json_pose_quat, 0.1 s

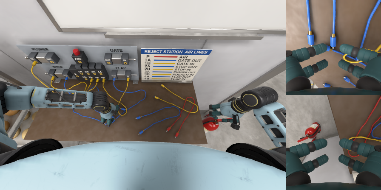R 288 -386 131, 0 0 -100, 29 96 0, 20, tips 19 -18 109, 19 18 109, -19 18 109, -19 -18 109. L 305 192 37, 0 0 -100, 95 -32 0, 20, tips 18 18 109, 19 -18 109, -19 -18 109, -19 18 109. Base. Head 1 62. Camera 117 1 675, 47 1 -88, 2 -100 0
{"right": {"position": [0.288, -0.386, 0.131], "rotation": [0.000, -0.147, -0.989, -0.001], "gripper": 0.020, "thumb": [0.019, -0.018, 0.109], "index": [0.019, 0.018, 0.109], "middle": [-0.019, 0.018, 0.109], "ring": [-0.019, -0.018, 0.109]}, "left": {"position": [0.305, 0.192, 0.037], "rotation": [0.000, 0.813, 0.582, -0.001], "gripper": 0.020, "thumb": [0.018, 0.018, 0.109], "index": [0.019, -0.018, 0.109], "middle": [-0.019, -0.018, 0.109], "ring": [-0.019, 0.018, 0.109]}, "base": [0.000, 0.000, 0.000], "head": [0.022, 1.079]}

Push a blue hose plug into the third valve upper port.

{"left": {"position": [0.306, 0.196, 0.035], "rotation": [0.000, 0.814, 0.581, -0.001], "middle": [-0.019, -0.017, 0.109], "ring": [-0.019, 0.017, 0.109]}}
